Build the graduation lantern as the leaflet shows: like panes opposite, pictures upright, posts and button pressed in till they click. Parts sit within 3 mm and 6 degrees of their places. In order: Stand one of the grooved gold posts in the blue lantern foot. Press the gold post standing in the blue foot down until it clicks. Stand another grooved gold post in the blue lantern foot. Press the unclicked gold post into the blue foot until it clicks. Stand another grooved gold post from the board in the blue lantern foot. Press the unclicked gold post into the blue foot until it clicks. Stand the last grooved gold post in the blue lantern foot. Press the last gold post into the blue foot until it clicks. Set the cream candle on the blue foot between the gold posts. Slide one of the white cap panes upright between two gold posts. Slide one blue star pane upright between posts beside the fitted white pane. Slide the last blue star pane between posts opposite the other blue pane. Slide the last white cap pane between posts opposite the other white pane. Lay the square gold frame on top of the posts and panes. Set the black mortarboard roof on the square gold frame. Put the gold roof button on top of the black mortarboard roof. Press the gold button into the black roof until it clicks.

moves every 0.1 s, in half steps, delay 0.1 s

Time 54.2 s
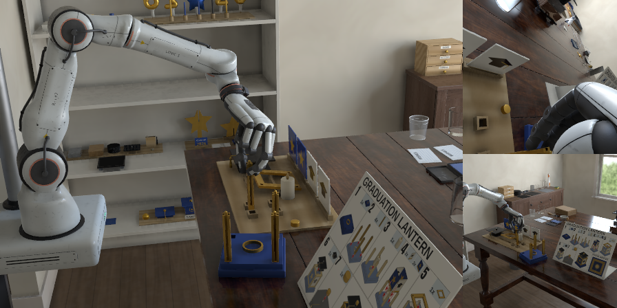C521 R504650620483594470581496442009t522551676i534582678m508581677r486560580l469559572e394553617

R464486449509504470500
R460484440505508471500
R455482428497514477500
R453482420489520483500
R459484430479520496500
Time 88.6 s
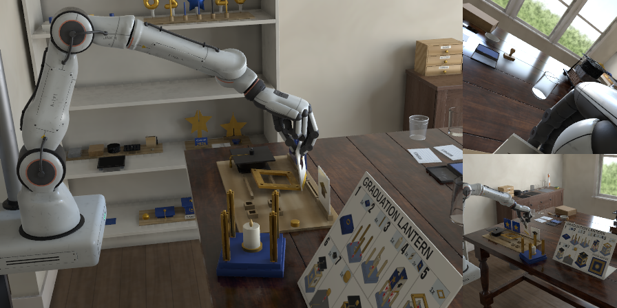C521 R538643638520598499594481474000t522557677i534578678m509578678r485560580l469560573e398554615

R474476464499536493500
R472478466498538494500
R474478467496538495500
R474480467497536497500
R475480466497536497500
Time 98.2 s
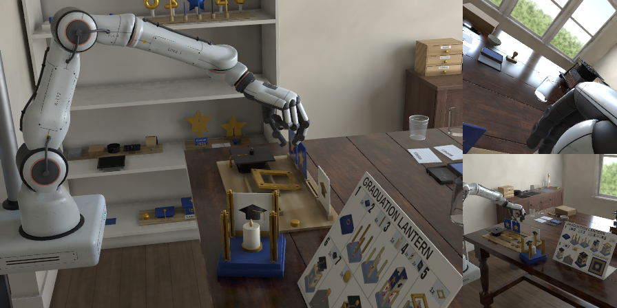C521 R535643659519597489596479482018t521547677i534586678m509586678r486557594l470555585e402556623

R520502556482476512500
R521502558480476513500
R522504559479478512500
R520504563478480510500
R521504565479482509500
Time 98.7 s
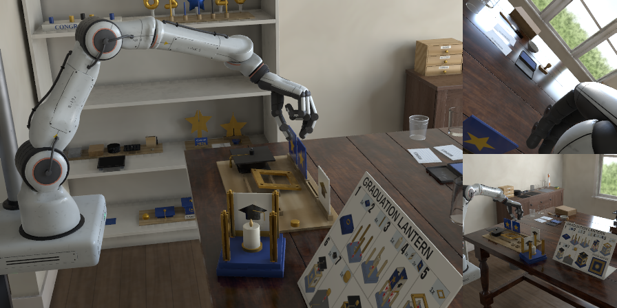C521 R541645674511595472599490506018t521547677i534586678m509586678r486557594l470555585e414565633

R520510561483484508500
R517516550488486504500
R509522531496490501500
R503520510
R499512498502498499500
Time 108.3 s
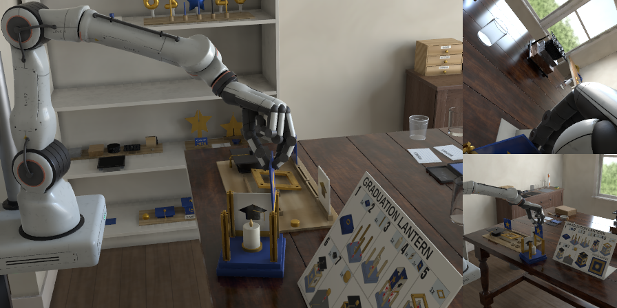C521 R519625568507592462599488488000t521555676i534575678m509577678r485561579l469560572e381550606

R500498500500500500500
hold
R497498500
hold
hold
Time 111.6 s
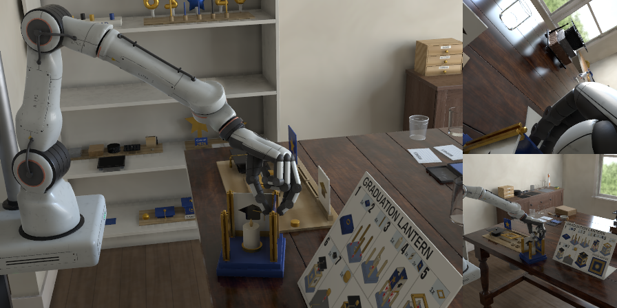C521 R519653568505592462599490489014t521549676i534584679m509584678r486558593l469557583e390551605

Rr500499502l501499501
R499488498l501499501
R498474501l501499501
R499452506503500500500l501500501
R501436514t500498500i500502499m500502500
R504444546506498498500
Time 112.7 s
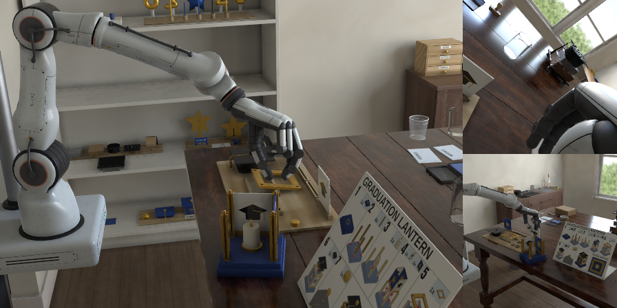C521 R522639592511596474599486492018t521547676i534586678m509586678r486557594l470556584e384550607

R512504601519490492500
R512504601519492495500
R511504599519492498500
R513504602517492499500
R515504601517492499500
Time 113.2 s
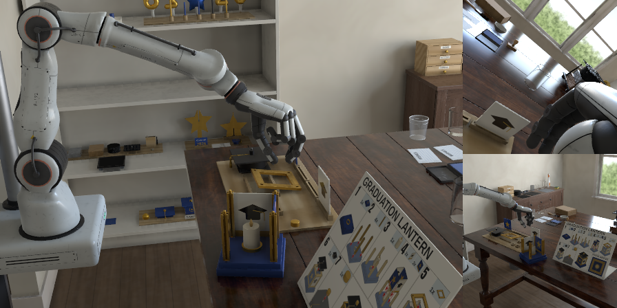C521 R527641621517598491598483498018t521547676i534586678m509586678r486557594l470556584e387551610

R513504602518492501500
R513504600517492502500
R513504600516492500500
R513504602517490499500
R513504602517490502500
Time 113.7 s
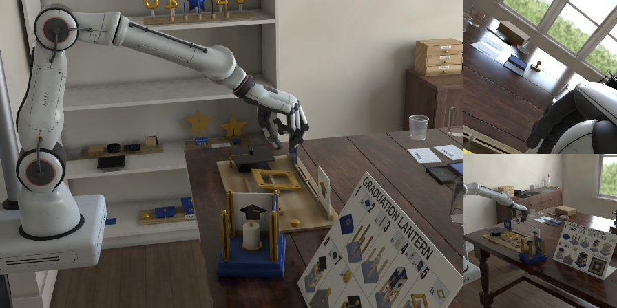C521 R531642650516598506599483503018t521547676i534586678m509586678r486557594l470556584e395553614

R513502600515492503500
R516504600515492503500
R515504601517492505500
R516504600516492507500
R515502598516492510500
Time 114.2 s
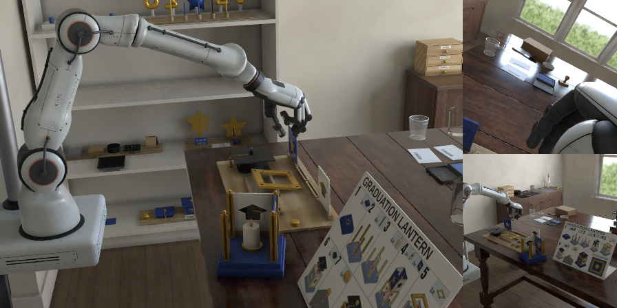C521 R536643679511597520599487509018t521547676i534586678m509586678r486557594l470556584e406558622

R516502600516492510500
R515504598515492509500
R514506591513494507500
R513510580512496506500
R510514561508496504500
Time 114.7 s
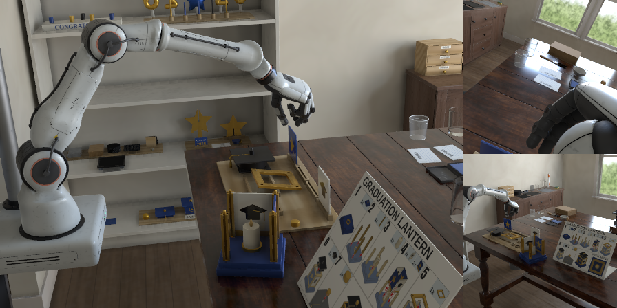C521 R540645707500595531599495514018t521547676i534586678m509586678r486557594l470556584e419567632

R505520535506498501500
R502524512
R499514498
R499504496
hold
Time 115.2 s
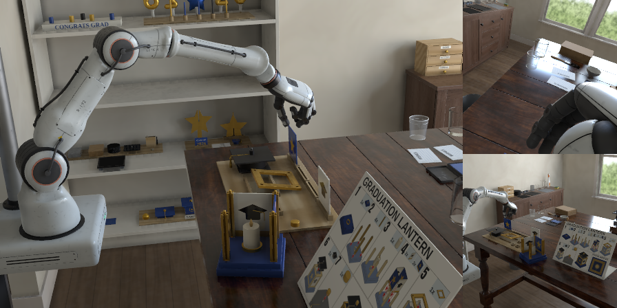C521 R541649714498594534599496516018t521547676i534586678m509586678r486557594l470556584e421570634

hold
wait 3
R499496496
hold
hold
hold
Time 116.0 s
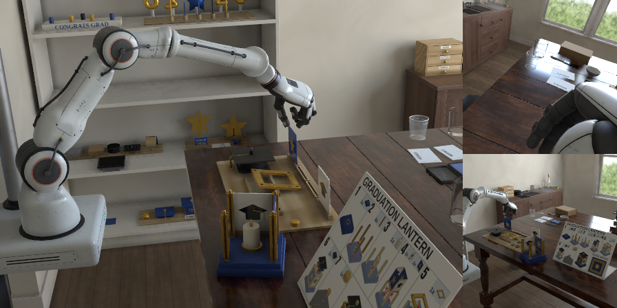C521 R541649714499594534599496515018t521547676i534586678m509586678r486557594l470556584e421570634

R499508498
R497518497
R496530498500498497500
R496536498t500503500i500498500m500497500
R497534497500500500500t500504500i500496500m500496500
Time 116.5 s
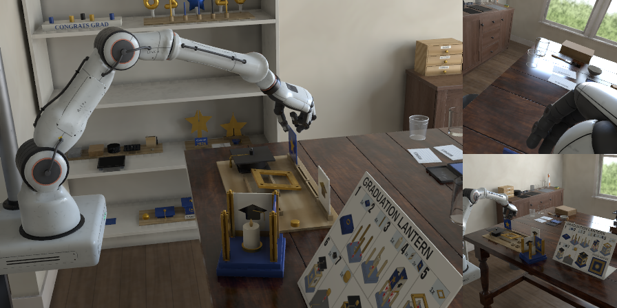C521 R541656714499594534598495517017t521547676i534586678m509586678r486557594l470556584e422571635

R499522498t501502500i499500500m500499500
R497508497t501505499i499498500m500498499r500501498l500500499
R497502497t501500500i500501500m500499500r500500499l500500501
Rt500504499i500498500m500497499r500500498l500500499
Rt499500500m500499500r500500501l500500501
Rt499503500i500496500m500496500
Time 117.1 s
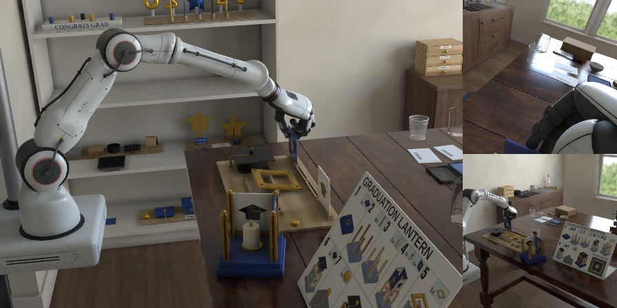C521 R541659714499594534599495516009t522552676i534583678m509581677r486557593l469556584e423571635

Rt500502501
Ri500496501m500496501l501500500
Rt500503500i500496500m500496500
Rt500505500i500495500m500498500
Rt500502499i500499499
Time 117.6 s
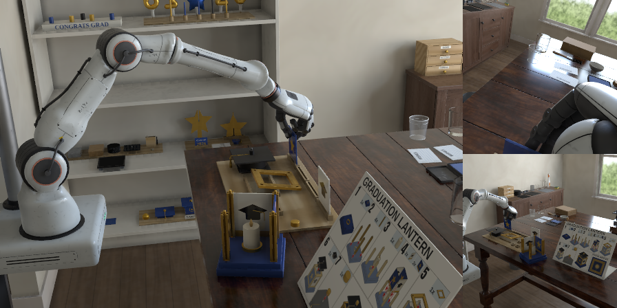C521 R541659714499594534599495516002t521554677i534578678m509577678r486557594l470556585e423571635

Rt501505498i499498499m500497498r500500498l500500499
Rt501509496i499496498m499495497r500500496l501500496
Rt501510497r500500496
R497494497r500500496l501501496
R497484497r500500496l501501496
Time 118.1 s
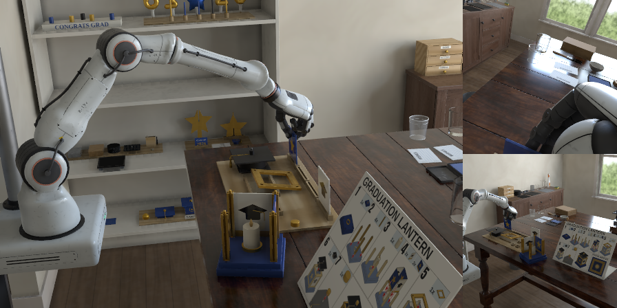C521 R541659714499594534599495516000t521556676i534577678m508577678r486557590l470556581e423571635

R499474498r500500496
R499468498r500501496l500501497
R497472497r500501496l500501497
R499480498
Rr500501496l500501497
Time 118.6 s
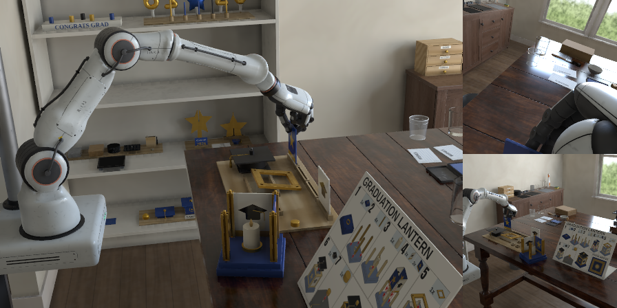C521 R541653714499594534599495516000t521556676i534577678m508577678r486558584l470558576e422570634

hold
R497498497
R498496494r499502498l500501498
R493492485
R487490472502500499500
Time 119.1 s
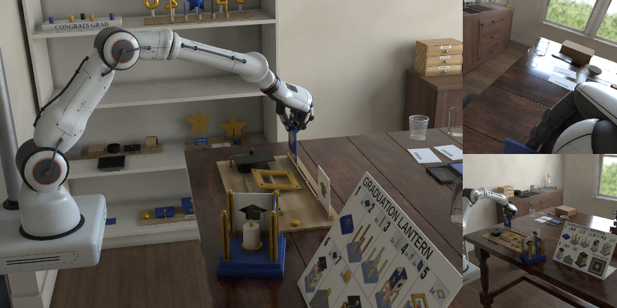C521 R541653713499594534599495516000t521556676i534577678m508577678r486559580l469559573e421570634

R477482446500502497500
R467476424500502497500
R460470412502502496500
R459472405501504494500
R458472403501504494500
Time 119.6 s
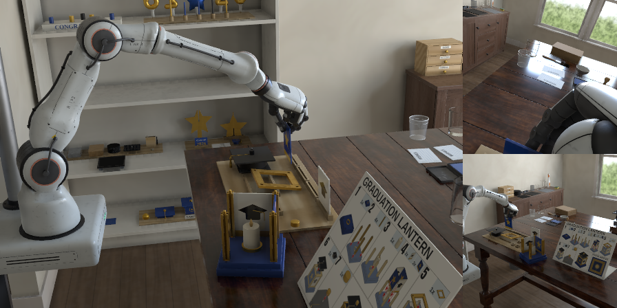C521 R533648695504594535599491514000t521556676i534577678m508577678r486560580l469560572e408558623

R456472404501504494500
R457470401499504493500
R457470401499504493500
R457470399499504493500
R457472401499504493500
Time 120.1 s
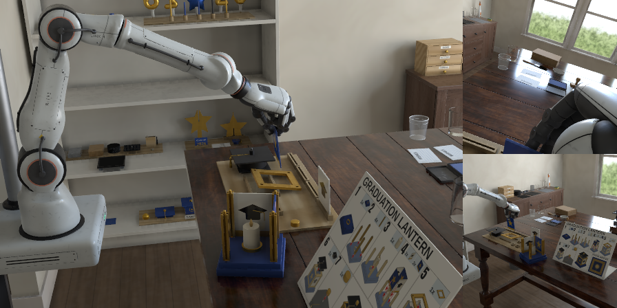C521 R522640669513592536598483509000t521556676i534577678m508577678r486560580l469560572e387551611

R456474404499504493500
R458474406499506493500
R459474405501506492500
R458472403501504492500
R458474403499504493500
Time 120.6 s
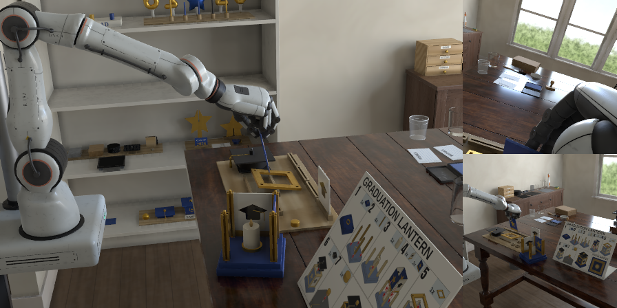C521 R511633643524590536596474503000t521556676i534577678m508577678r486560580l469560572e366549607

R458474403498506491500
R458474403498506491500
R458472403498506491500
R459472405499504493500
R459474402499504493500
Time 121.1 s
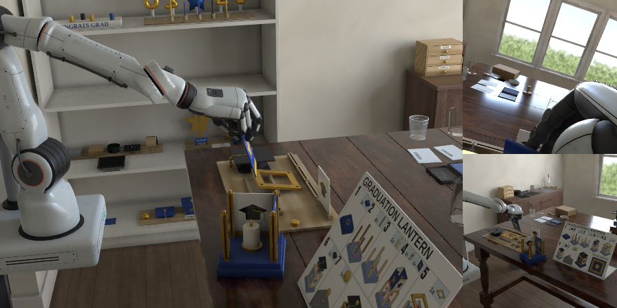C521 R499625617534588534593464498000t521556676i534577678m508577678r486560580l469560572e350552612

R458474400499506493500
R458474403499504493500
R459472402499504493500
R461472403499504496500
R459478402499504496500
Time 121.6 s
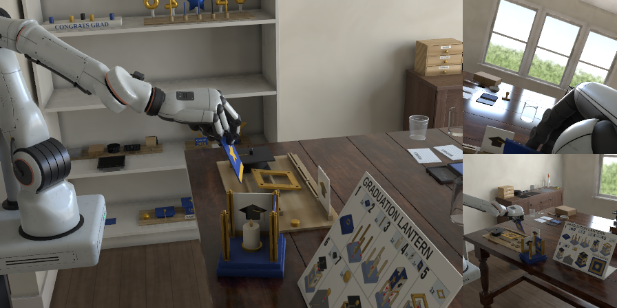C521 R488618590543584532590457494000t521556676i534577678m508577678r486560580l469560572e349553623

R462488405499502496500
R470508421499502498500
R480528447500502500500
R489534470t500509497i499495498r500501499
R497530490
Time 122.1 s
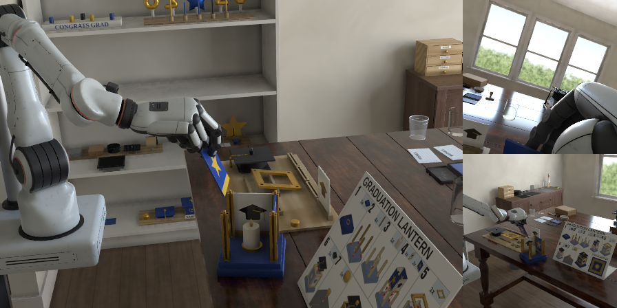C521 R479620570547583531588453491000t521556676i534577678m508577678r486560580l469560572e358552623

R500518500498500501500
hold
hold
hold
hold
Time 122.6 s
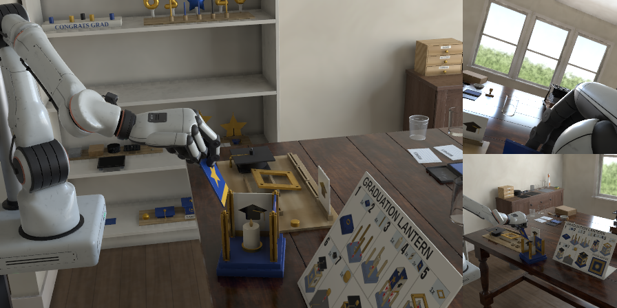C521 R479623570546583530588454492000t521556676i534577678m508577678r486561579l469560572e359551622

hold
R501500502
hold
R500500503
hold
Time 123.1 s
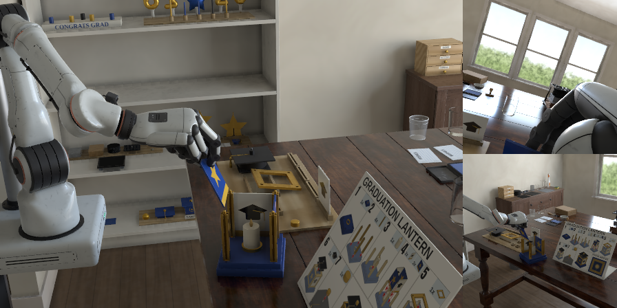C521 R479623570546583530588454492000t521556676i534577678m508577678r486561579l469560572e358551622

hold
R501502502499504498500
R504506502499506498500
R503510503
R500512500
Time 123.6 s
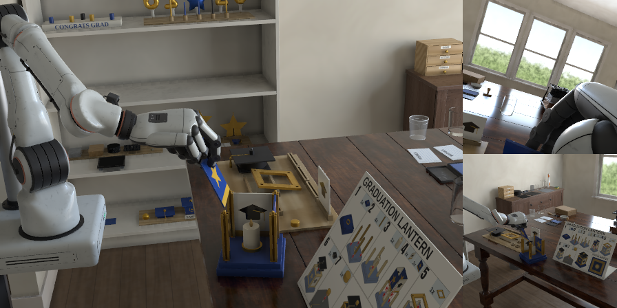C521 R480624571547583529588453490000t521556676i534577678m508577678r486561579l469560572e357552623

R500512500
R503510500500500503500
R514502499501500514500
R527492499503500526500
R534490498502500532500
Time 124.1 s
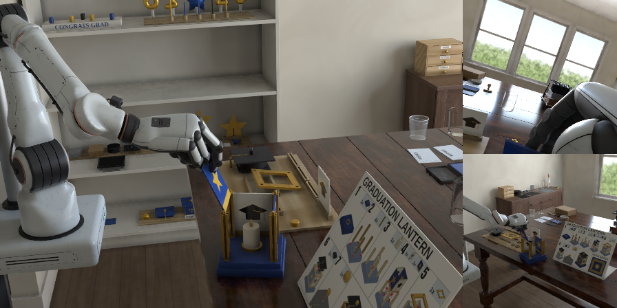C521 R482626571541586530591460489000t521556676i534577677m508577678r486561579l469560572e359551619

R536490497501500533500
R536492497501500530500
R533496496501500527500
R524500498502500522500
R517502499500502513500
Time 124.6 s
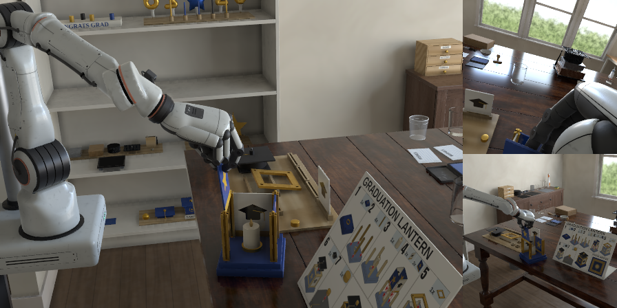C521 R490625570515594532599488489000t521556676i534577678m508577678r486561579l469560572e369549609

R507502499499502506500
hold
hold
hold
R500498500
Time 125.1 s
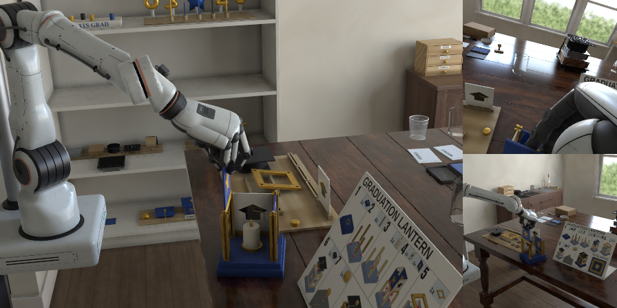C521 R491626569511594532599493488000t521556676i534577678m508577678r486561579l469560572e370549608

R500504500
R500516500
R498536501
R500558500
R500572500
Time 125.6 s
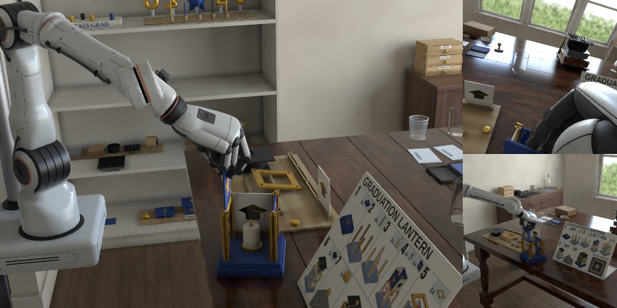C521 R491632570511594532599493488000t521556676i534577678m508577678r486561579l469560572e372549607

R499578498501500502500
R499572498
R499560498
R498544501
R500528500
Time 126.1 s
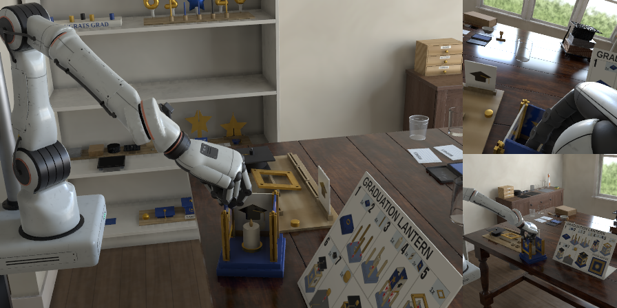C521 R491651569509594533599494489000t521556676i534577677m508577678r486561579l469560572e378550602

R498516501t500505498i499498499m500498499
Rt500501500i500501500m500500501
Rt500499500m500501500
Rt500498500i500502500m500502500
Rt500498500i500502500m500502499
R500500500t500497500i500503500m500503500
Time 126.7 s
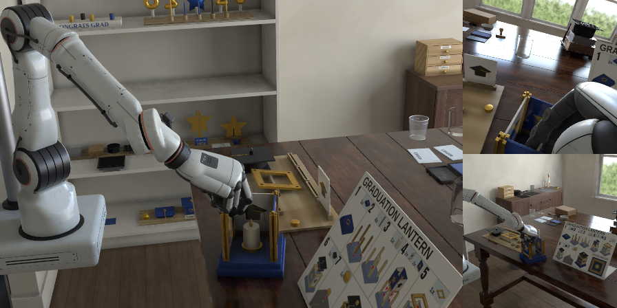C521 R491654569510594532599494489004t521554676i534578677m508578678r486561579l469560572e378550602

Rt500496500i500504500m500505500r500500504l501498505
Ri500504500r500498505l500498505
Rr500497510l501497508
Rr500499505l500499505
Rr500500503l500500504
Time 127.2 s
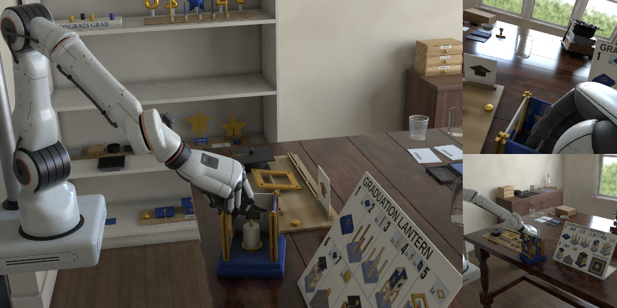C521 R491654569510594532599494489013t521550676i534583677m509584678r486558587l469556579e379550602

Rr500500503l501500502
Rl501500502
Rr500500503l501500502
Rr500500503l500500502
R498492501
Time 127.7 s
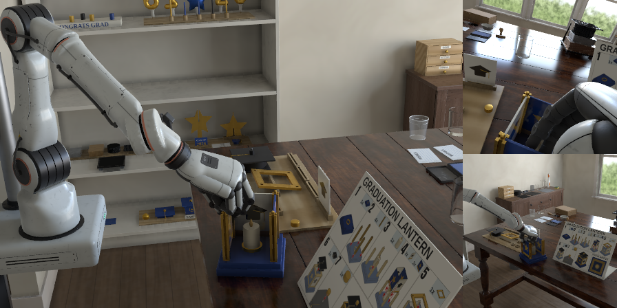C521 R491654569510594532599494489013t521550676i534584678m509584678r486558592l469557583e379550602

R498478501r500499502l501499501
R504458505497500500500t500497500i500502500m500503500l501499501
R512438511496498498500
R528438531489498496500
R550462552481500492500
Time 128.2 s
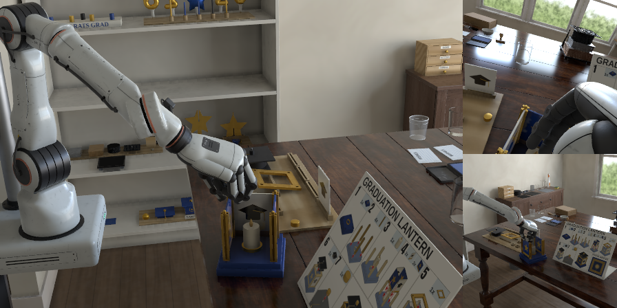C521 R495642572511595528599491489018t521547676i534585678m509586678r486557594l470555584e374549605

R564488567476500486500
R568500571476498483500
R569504573480494485500
R573506575484492490500
R579508575489490493500
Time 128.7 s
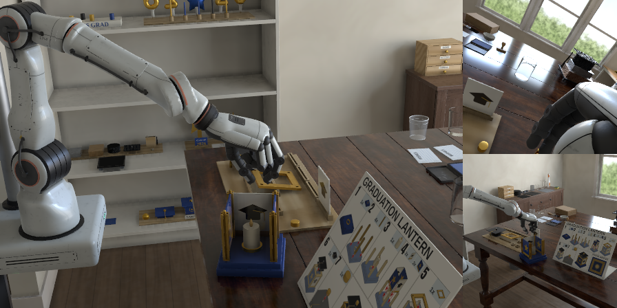C521 R515641590521597509598480496018t521547676i534586678m509587678r486557594l470555584e376549606

R580506574493488495500
R579506573495488497500
R576506572493488498500
R574504569496488501500
R569504563496490508500
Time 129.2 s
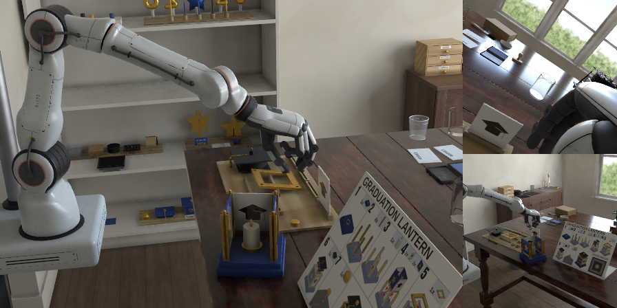C521 R536643609519598505598480509018t521547676i534586678m509587678r486557594l470555584e395553605

R565504558497492513500
R565506558497492515500
R561510554496494514500
R552514545495496509500
R536518535497498505500
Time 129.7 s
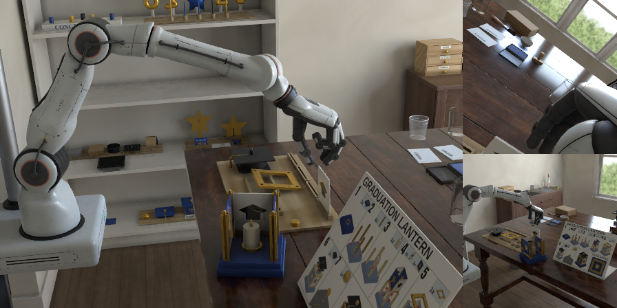C521 R553646624505600501599495516018t521547676i534586678m509587678r486557594l470555584e417562609

R515524516
R503520503
R497508497500498497500
hold
hold
